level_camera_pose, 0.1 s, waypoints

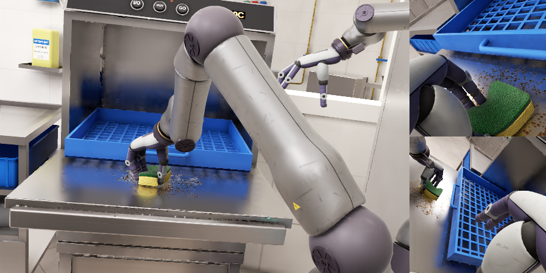R 287 137 1120, -12 99 4, -96 -13 25, 106, tips 16 -12 136, 28 115 137, 5 116 138, -18 116 134. L -106 378 1028, 5 98 19, 84 6 -54, 40, tips 16 -17 138, 25 -76 138, 6 -72 139, -13 -68 135. Camera 405, 3 24 97, 99 -11 0
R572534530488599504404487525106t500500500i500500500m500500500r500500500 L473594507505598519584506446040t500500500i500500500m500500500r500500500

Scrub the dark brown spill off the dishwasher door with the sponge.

R571534530489599504404488525106 L473596521505598520583507445025t500491500i500504499m500504498r501501499
